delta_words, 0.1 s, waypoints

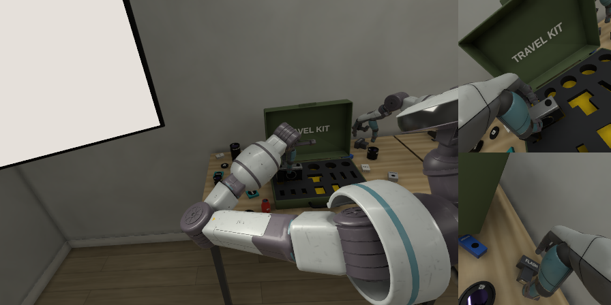R 655 731 1245, -2 100 0, -60 -1 80, 54, tips 21 7 153, 21 108 155, 8 54 93. L 182 680 964, 0 100 1, -4 1 -100, 28, tips 21 -33 153, 33 -82 155, 9 -82 154. Base. Camera 1601, -7 51 86, 99 14 0

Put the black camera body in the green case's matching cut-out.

R right 0 tipaway 0 open 1t500500500i500500500m500500500 L left 1 down 13 close 15t503473491i498515496m499513495 B500500500
